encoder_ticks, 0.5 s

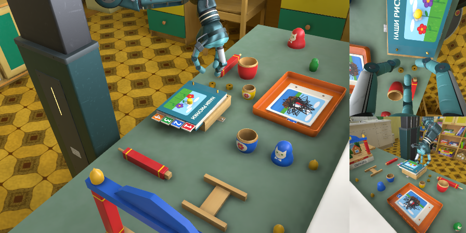R joints 49 -3 94 -37 -74 -112, 235 -275 127, -1 1 -100, 37 93 0, 40, tips 0 -28 152, 25 14 152, -25 14 152. Torso joints 837. Base. Camera -541 -765 670, 59 51 -63, 61 -79 -7
2605,2015,3115,1631,1204,770,40,0,-28,152,25,14,152,-25,14,152,837,0,0,2048

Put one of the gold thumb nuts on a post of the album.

2526,2165,2778,1582,1341,909,40,0,-28,152,25,14,152,-25,15,152,837,0,0,2048
